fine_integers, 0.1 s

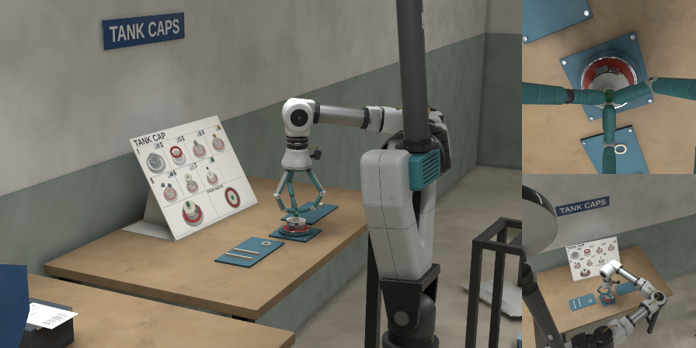R 454 -350 43, 0 0 -100, -67 74 0, 9, tips 0 -11 168, 9 5 168, -9 6 168. Base. Camera -501 1575 731, 47 -85 -25, -87 -48 0
45435,-34955,4287,-11258,29292,2,901,0,-1086,16757,949,535,16757,-940,563,16769,0,0,0

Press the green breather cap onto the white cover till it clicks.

45434,-34955,4282,-11261,29287,-4,0,0,-566,16386,284,132,16333,-305,151,16330,-12,-1,0
